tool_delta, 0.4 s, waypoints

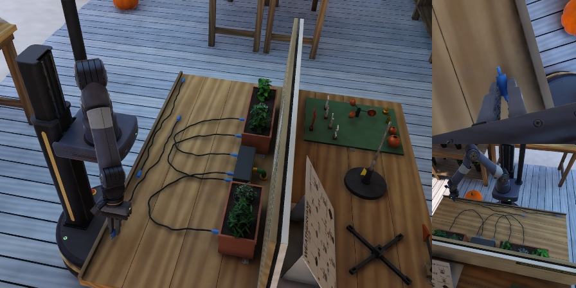R -318 1169 834, -5 97 -25, -98 0 21, 12. Base. Camera 1222, 2 67 74, 100 -3 0

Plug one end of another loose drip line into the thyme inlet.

R438416462513500452488 B500500500
